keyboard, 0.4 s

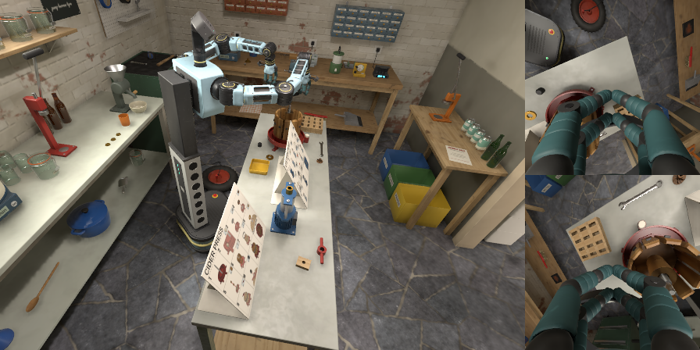R 295 683 1576, 15 97 21, -51 26 -82, 0, tips 19 -6 130, 19 7 131, -19 7 131, -19 -6 131. L 94 683 1701, 12 97 23, 50 -26 82, 0, tips 19 5 130, 19 -8 130, -19 -7 131, -19 7 131. Base. Camera 1022, 4 66 75, 100 -6 0

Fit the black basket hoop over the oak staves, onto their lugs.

R> s3 L> s2 B -44 -37 -7.4
